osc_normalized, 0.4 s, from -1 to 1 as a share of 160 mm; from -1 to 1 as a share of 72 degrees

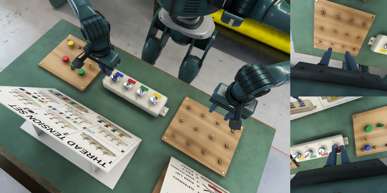R 470 -89 111, 0 -1 -100, 1 -100 1, 14. L 406 329 130, -1 0 -100, 1 -100 0, 42. Base. Camera 734 225 706, -38 -21 -90, -53 85 3

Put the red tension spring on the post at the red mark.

[-0.086, 0.406, -0.026, 0.000, 0.000, 0.000, 0.86, 0.000, 0.000, 0.000, 0.000, 0.000, 0.000, 0.23, 0.000, 0.000, 0.000]
